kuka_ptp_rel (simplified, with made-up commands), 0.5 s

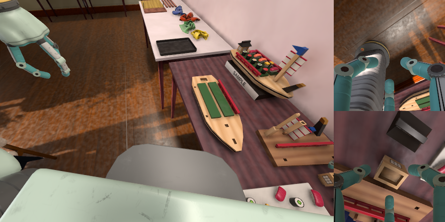R joints 89 104 -102 96 -118 91 48, 250 -645 80, 1 0 -100, -14 99 0, 73, tips 0 -44 147, 39 23 147, -39 23 147. L joints 124 70 -91 109 -130 151 -2, 369 393 359, 0 -1 -100, 96 29 0, 46, tips 0 31 146, 26 -15 147, -27 -15 147. Torso joints 361. Base. Camera 96 9 586, 58 8 -81, 14 -99 0

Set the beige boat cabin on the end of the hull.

R: PTP_REL {A1 -0.73, A2 -1.12, A3 -3.88, A4 -1.09, A5 2.31, A6 -5.75, A7 2.26}
